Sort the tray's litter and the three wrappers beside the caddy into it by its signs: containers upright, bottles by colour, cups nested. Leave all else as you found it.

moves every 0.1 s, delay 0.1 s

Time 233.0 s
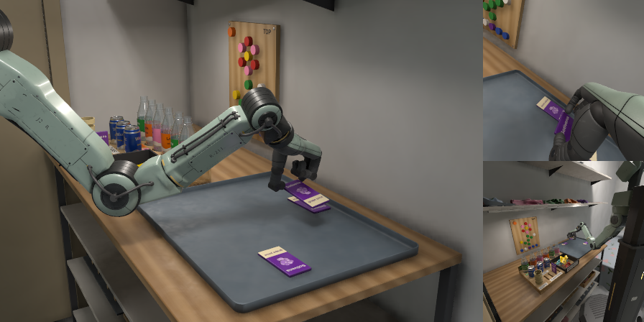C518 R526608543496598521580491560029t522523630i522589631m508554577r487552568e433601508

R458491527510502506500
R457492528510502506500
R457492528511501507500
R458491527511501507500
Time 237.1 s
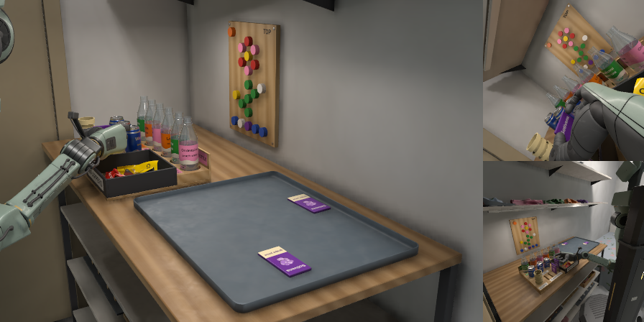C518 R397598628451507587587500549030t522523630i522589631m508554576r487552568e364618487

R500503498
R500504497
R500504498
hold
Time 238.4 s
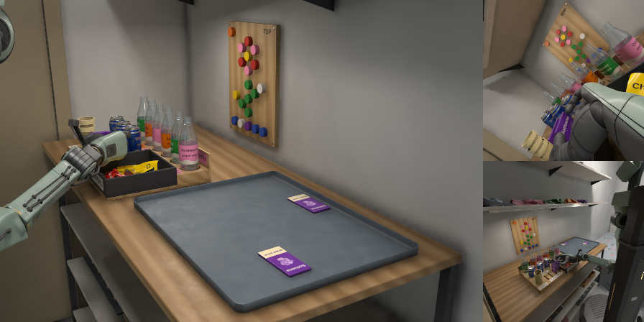C518 R397602628451507587587500549030t522523630i522589632m508554576r487552568e363618486

R500499500t498497504i499503504m500499502r500499502
Rt498494509i499503507m500499506r500498505
Rt497495508i498504507m500500507r500497508
Rt499497505i499504505m500500507r500497508
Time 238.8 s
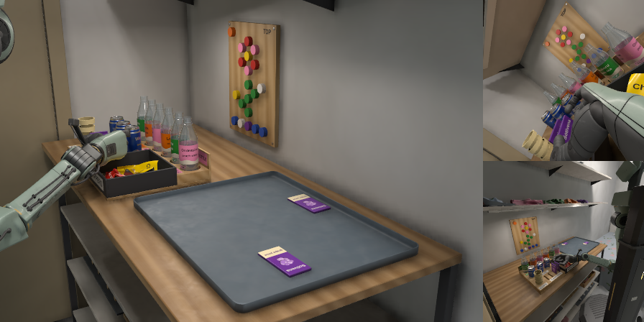C518 R397602628451507587587500549038t519517639i520594640m508553582r487550572e363618486

R500499500t500499501m500500506r500499506
R500492500m500499505r500500504
R501484499m500499504
R508476496499499498500t500499500
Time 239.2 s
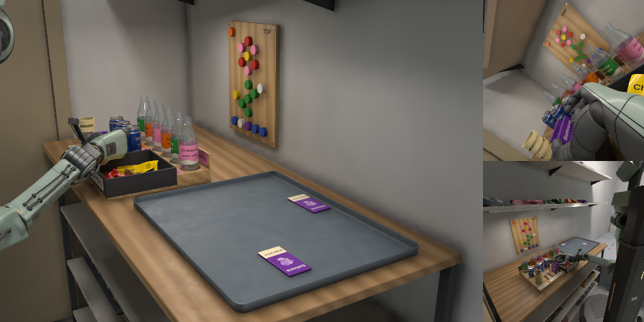C518 R397599628451507587587500549039t519516640i520597642m508553588r487549579e364618487

R518471492496499495500
R531477486493501491500
R540488480490503489500
R544495477489504488500
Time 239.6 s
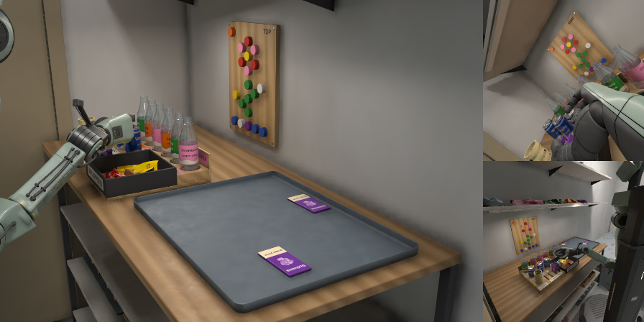C518 R410589621454522586588495548040t519516640i520597642m508552589r487549579e364619494

R545501474489504488500
R544505472488504488500
R542507471488505489500
R540508469489506490500
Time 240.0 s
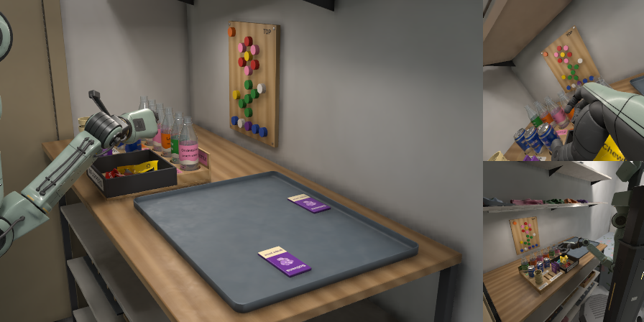C518 R427591611464541584589488544040t519516640i520597642m508552589r487549579e366620502

R539509468489505490500
R540511469488505491500
R541512470488505492500
R541513472488504492500
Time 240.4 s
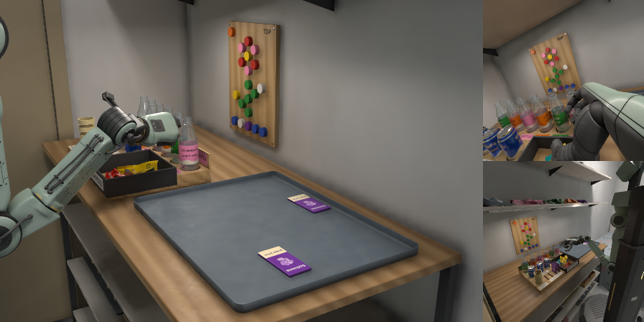C518 R448597594478561576590482540040t519516640i520597642m508552589r487549579e371621506

R542514473488504493500
R542515474488504493500
R543515475488504494500
R543516476488503494500
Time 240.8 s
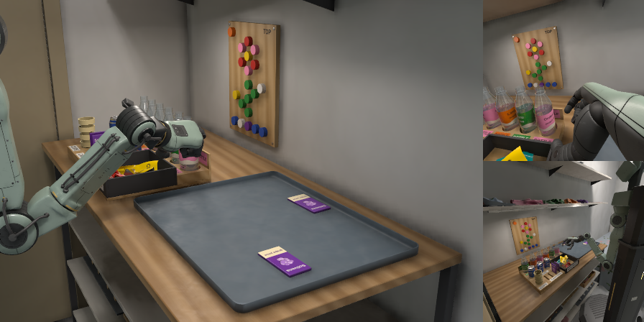C518 R467604582489575565590480538040t519516640i520597642m508552589r487549579e382620509

R542516476488503494500
R542516476488503494500
R541515477489502494500
R534513481491502495500
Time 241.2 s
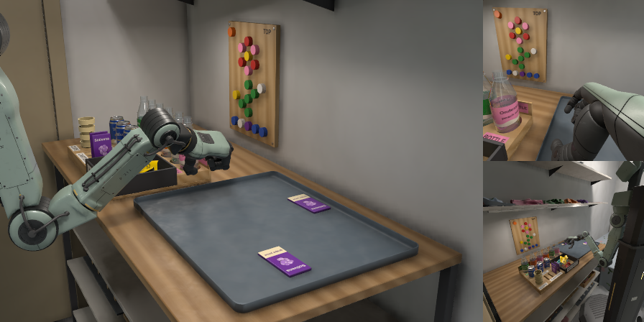C518 R484611572497585553590479539040t519516640i520597642m508552589r487549579e393619511

R525509486493502496500
R513505493
R504502498498501499500
R500500500
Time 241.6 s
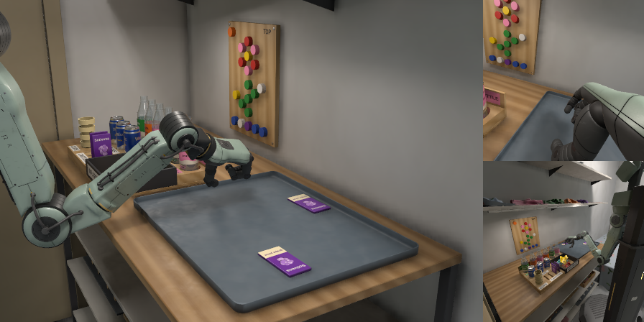C518 R494615567501589546590478539040t519516640i520597642m508552589r487549579e396618511

hold
hold
hold
R500498500
